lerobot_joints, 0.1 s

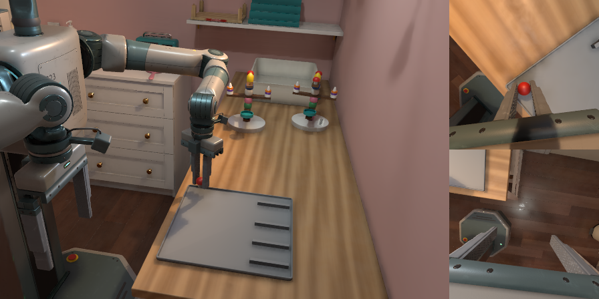R joints 104 86 -84 140 -74 102 -124, 343 -411 226, 0 0 -100, 0 -100 0, 128. L joints 81 31 -93 120 -101 87 -29, 488 93 43, 0 0 -100, 88 -47 0, 29. Torso joints 633. Base. Camera 685 -894 698, -11 88 -47, 99 16 5
{"right_j1.pos": 104.5, "right_j2.pos": 85.6, "right_j3.pos": -84.2, "right_j4.pos": 140.2, "right_j5.pos": -73.5, "right_j6.pos": 102.0, "right_j7.pos": -123.6, "right_grip.pos": 100, "left_j1.pos": 81.0, "left_j2.pos": 30.9, "left_j3.pos": -93.3, "left_j4.pos": 120.0, "left_j5.pos": -100.9, "left_j6.pos": 86.7, "left_j7.pos": -28.8, "left_grip.pos": 22, "t1.pos": 633.1, "forward.pos": 0.0, "left.pos": 0.0, "turn_left.pos": 0.0}

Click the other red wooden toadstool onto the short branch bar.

{"right_j1.pos": 104.5, "right_j2.pos": 85.6, "right_j3.pos": -84.2, "right_j4.pos": 140.3, "right_j5.pos": -73.6, "right_j6.pos": 101.9, "right_j7.pos": -123.5, "right_grip.pos": 100, "left_j1.pos": 83.7, "left_j2.pos": 37.4, "left_j3.pos": -91.9, "left_j4.pos": 121.7, "left_j5.pos": -97.4, "left_j6.pos": 87.5, "left_j7.pos": -34.8, "left_grip.pos": 11, "t1.pos": 633.6, "forward.pos": 0.0, "left.pos": 0.0, "turn_left.pos": 0.0}
